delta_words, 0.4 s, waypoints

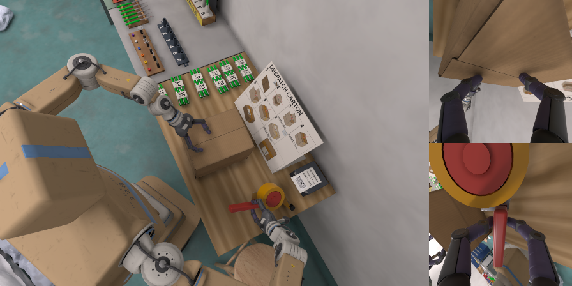R 203 1032 111, -29 75 59, -2 61 -79, 15, tips 0 -16 145, 0 15 146. L -4 920 357, 66 70 -27, 37 0 93, 66, tips 0 41 146, 0 -41 146. Base. Camera 1133, 4 94 35, 100 -4 0

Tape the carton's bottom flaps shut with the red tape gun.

R right 30 up 41 away 1 tipaway 11 cw 8 tipleft 15 close 15t500531482i500455468 L left 1 down 7 away 1 tipleft 1 open 8t500503500i500495500 B500500500
